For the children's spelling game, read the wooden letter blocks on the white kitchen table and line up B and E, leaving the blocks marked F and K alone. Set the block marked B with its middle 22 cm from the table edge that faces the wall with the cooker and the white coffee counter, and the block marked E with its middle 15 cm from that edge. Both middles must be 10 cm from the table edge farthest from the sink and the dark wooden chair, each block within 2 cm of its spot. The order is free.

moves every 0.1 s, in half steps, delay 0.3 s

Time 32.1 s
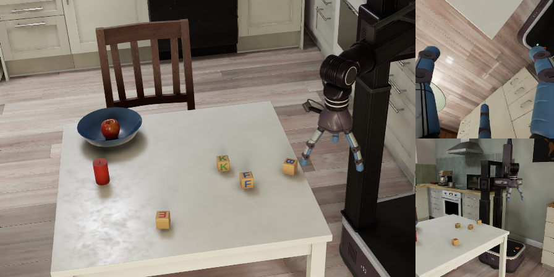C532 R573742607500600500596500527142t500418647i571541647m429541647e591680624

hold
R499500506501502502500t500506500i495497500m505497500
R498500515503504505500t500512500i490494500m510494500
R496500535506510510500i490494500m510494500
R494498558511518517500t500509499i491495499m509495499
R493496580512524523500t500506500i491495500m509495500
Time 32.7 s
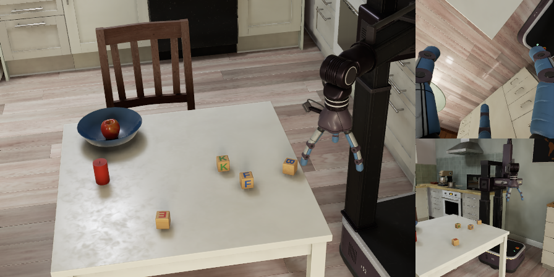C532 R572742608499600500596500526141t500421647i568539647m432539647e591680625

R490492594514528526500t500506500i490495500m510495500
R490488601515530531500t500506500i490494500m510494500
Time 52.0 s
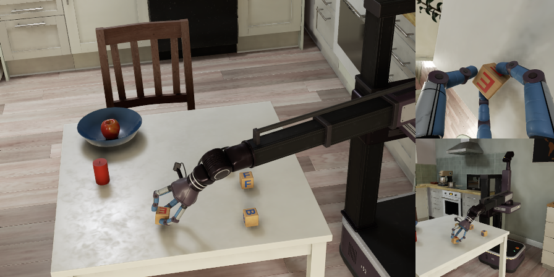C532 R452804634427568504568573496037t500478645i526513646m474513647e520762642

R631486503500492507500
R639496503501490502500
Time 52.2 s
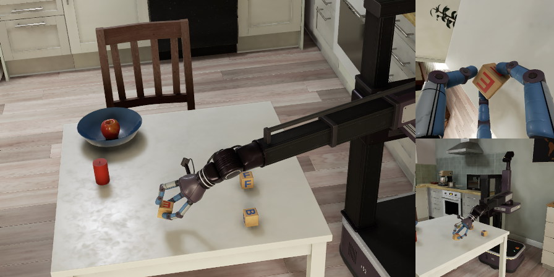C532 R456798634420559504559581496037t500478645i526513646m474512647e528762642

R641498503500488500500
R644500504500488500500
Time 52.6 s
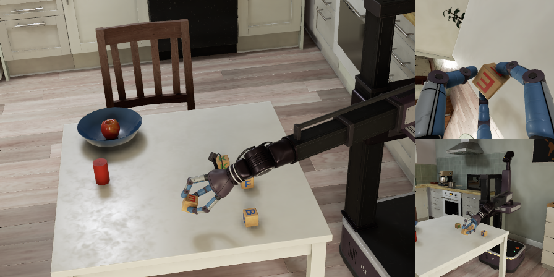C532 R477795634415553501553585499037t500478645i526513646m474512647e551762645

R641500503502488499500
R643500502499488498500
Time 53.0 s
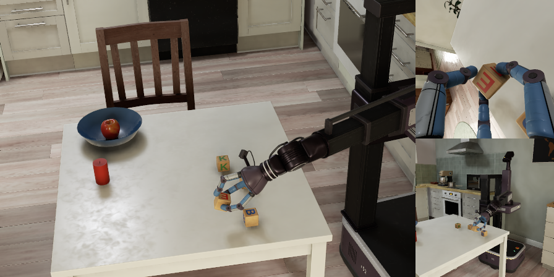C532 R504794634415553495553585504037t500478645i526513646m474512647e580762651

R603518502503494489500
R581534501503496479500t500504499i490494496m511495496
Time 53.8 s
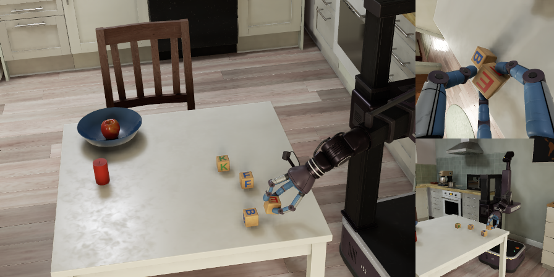C532 R536803634426566490566575509037t500478646i526512646m474512646e601762655

hold
Rt500505498i489496496m510494496
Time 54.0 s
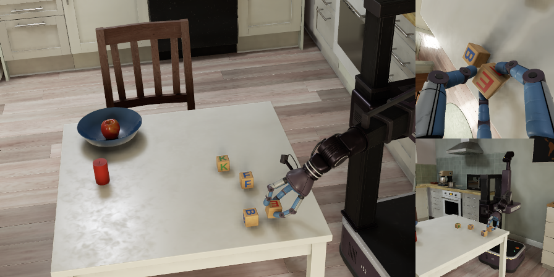C532 R536805634429570491569572509037t500478646i526512646m474512646e600762655

R498500501502500499500
R498510501502500492500
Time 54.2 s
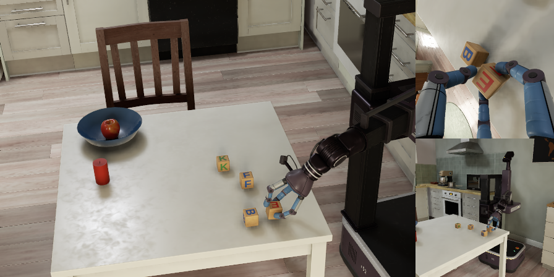C532 R536805634430571490570571509037t500478646i526512646m474512646e599762655

R497518499503500486500
R497522499502500485500
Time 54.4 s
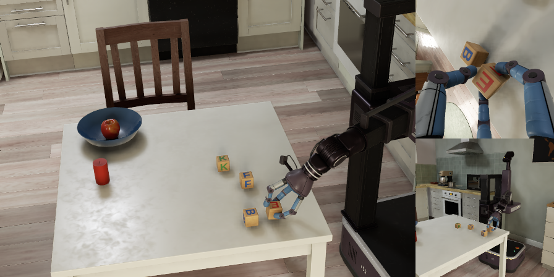C532 R536805634430571490570571509037t500478646i526512646m474512646e599762655

R497518499503500486500t500504498i493496497m508496497
Rt500501499i498499499m503499499
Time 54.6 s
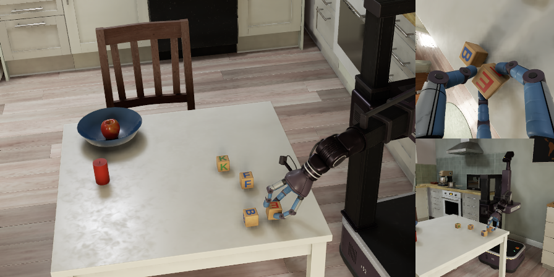C532 R536806634431572491571569510037t500478646i526513646m474511646e599762655

Rt500499500i501500500m499500500
Rt500499500i501501500m499501500
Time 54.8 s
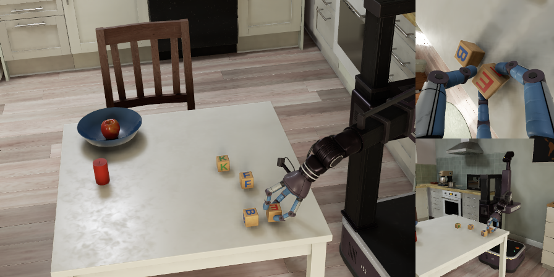C532 R536809634435576492575565510037t500478646i526513646m474511646e596762654

Rt500498500i501501500m498501500
Rt500497500i502501500m498501500
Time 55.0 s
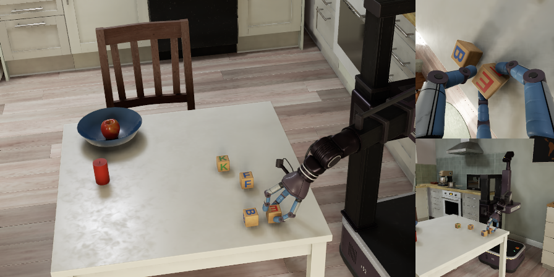C532 R535809634437577492576564511038t500477646i527513646m473512646e595762654

Rt500492500i504503500m496503500
Rt500486501i509507500m492507500
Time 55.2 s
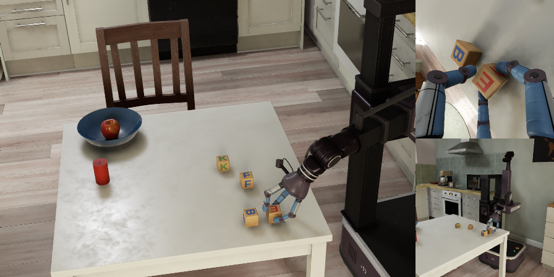C532 R536809634437577492576564511040t500476646i528513646m472512646e595762654

Rt500487501m494507500
Ri504504500
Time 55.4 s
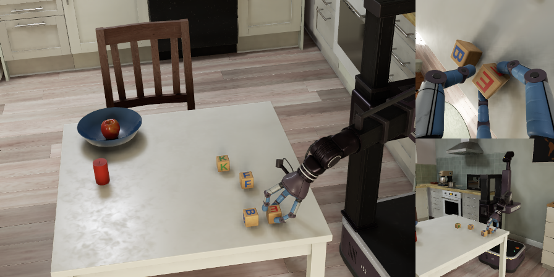C532 R536809634437577492576564511043t500474646i528514646m471513647e595762654

Rt500496500
Rm500501500
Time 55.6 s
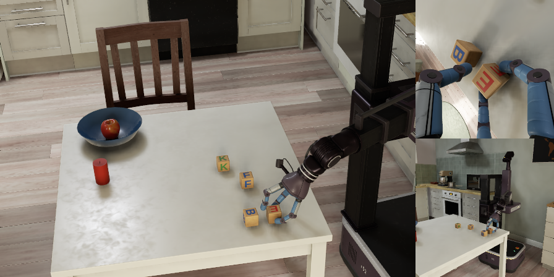C532 R536809634437577492576564511060t500464646i535519646m466518647e595762654

hold
hold
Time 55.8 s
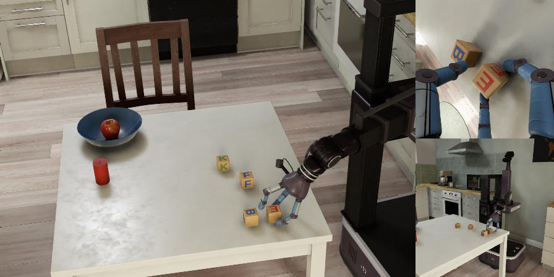C532 R536809634437577492576564511065t500460647i536520646m465520647e595762654

R508490502499500506500
R521478503498500515500
R544462506495500527500
R564450507495500534500
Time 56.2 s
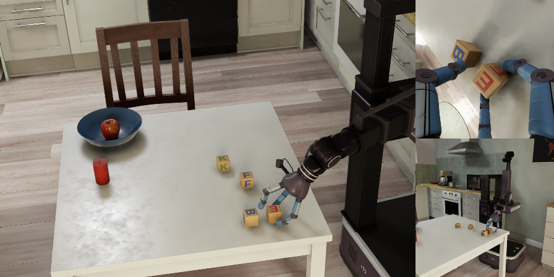C532 R536809634436577492576564511065t500460646i536520646m465520647e595762654

R577444510495500536500
R582444510495500536500
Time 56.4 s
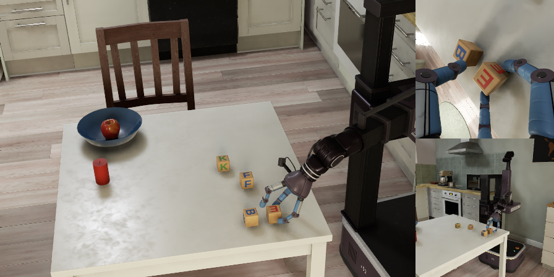C532 R537807635433574491573567510065t500460646i536520646m465520647e597762654

R569454509496500528500
R549468507497500521500
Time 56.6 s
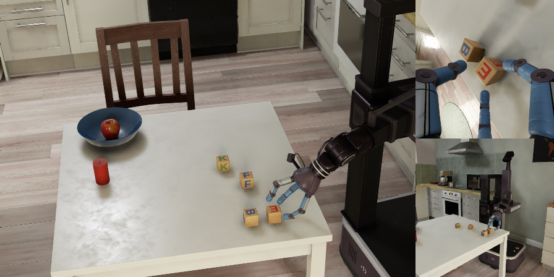C532 R543803635426567490566574509065t500460646i536520646m465520647e605762656

R528482504
hold
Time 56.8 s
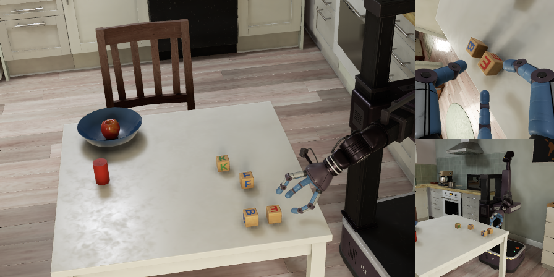C532 R549798636420559490558581508065t500460646i536520646m465520647e615762658

hold
hold
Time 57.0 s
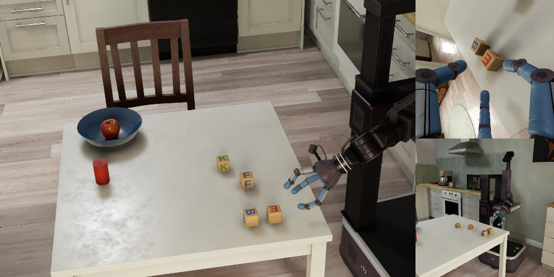C532 R554795637416553489553585507065t500460646i536520646m465520647e624762660

hold
hold
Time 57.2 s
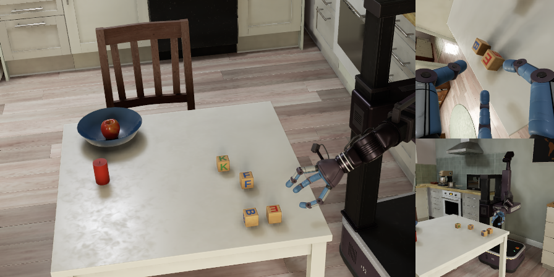C532 R554794637416553489552585507065t500460646i536520646m465520647e625762660

hold
hold
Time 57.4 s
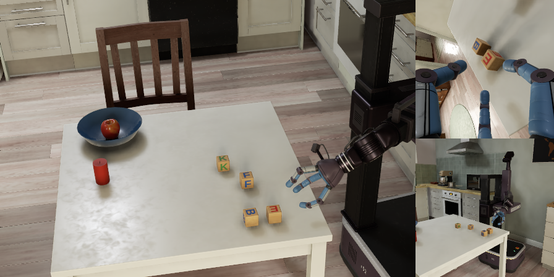C532 R554794637416553489552585507065t500460646i536520646m465520647e625762660

hold
hold
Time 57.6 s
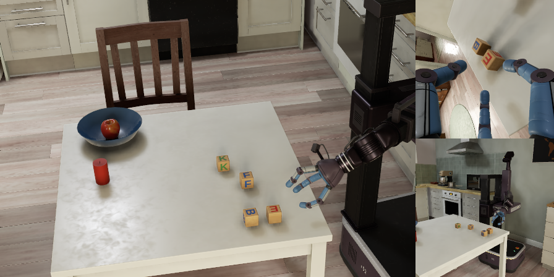C532 R554794637416553489552585507065t500460646i536520646m465520647e625762660

hold
hold
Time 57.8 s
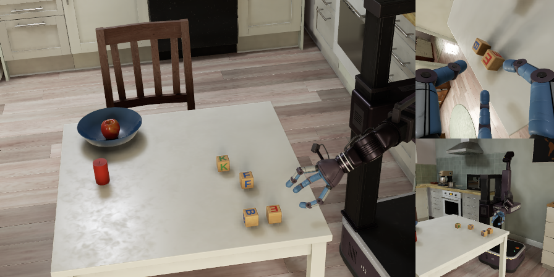C532 R554794637416553489552585507065t500460646i536520646m465520647e625762660

hold
hold
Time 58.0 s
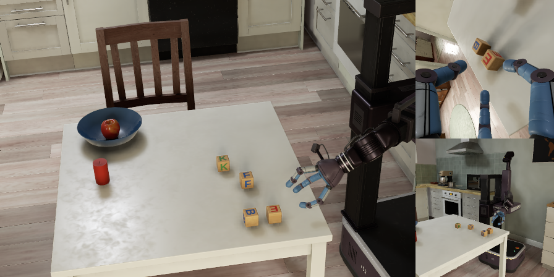C532 R554794637416553489552585507065t500460646i536520646m465520647e625762660

done
